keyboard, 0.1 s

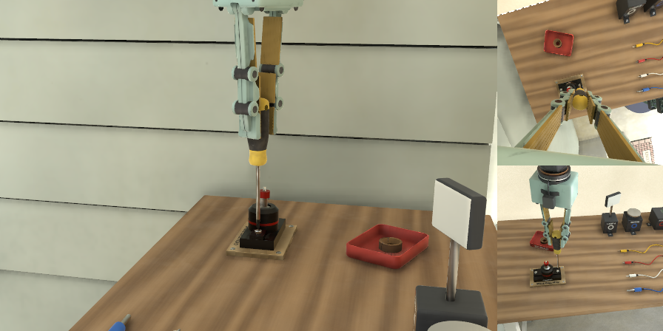R 15 173 946, 0 100 0, -58 0 -82, 30. Camera 1234, 0 25 97, 100 0 0

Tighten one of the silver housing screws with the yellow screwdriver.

> f3 q1 x9
